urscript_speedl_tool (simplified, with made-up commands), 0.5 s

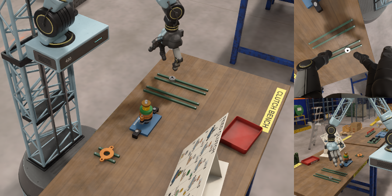R 122 1093 1558, 0 100 2, -53 -2 85, 66, tips 0 -46 176, 30 120 162, 0 43 178, -30 120 161. Base. Camera 1256, 1 65 76, 100 -1 0

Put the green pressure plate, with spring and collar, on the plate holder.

speedl(in_tool([0.149, -0.119, -0.015, 0.00, -0.04, 1.80]), a=5)
rq_move(139)
set_thumb([0.000, 0.000, 0.000])
set_index([0.000, 0.003, -0.004])
set_middle([0.000, 0.000, 0.000])
set_ring([0.000, 0.002, -0.002])
set_base([0.000, 0.000, 0.000])
